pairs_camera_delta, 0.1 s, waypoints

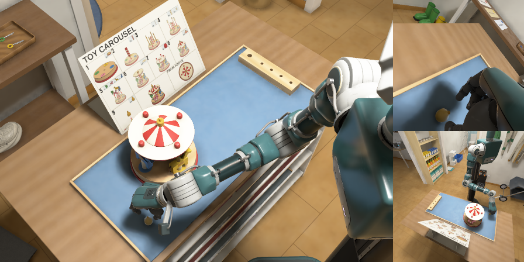R -141 238 1197, -4 55 83, -96 -26 13, 22, tips 15 21 124, 15 73 125, 6 43 74, -10 40 66, -21 39 60. Base. Camera 1193, 1 -56 -83

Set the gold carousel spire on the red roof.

position x=+0 y=+14 z=+21 grip=-1 thumb thumb_x=+0 thumb_y=+0 thumb_z=+0 index index_x=+0 index_y=-1 index_z=+0 middle middle_x=+0 middle_y=+0 middle_z=+0 ring ring_x=+0 ring_y=+0 ring_z=-1 little little_x=+0 little_y=+0 little_z=+0 | base forward=+0 left=+0 turn_left=+0.0
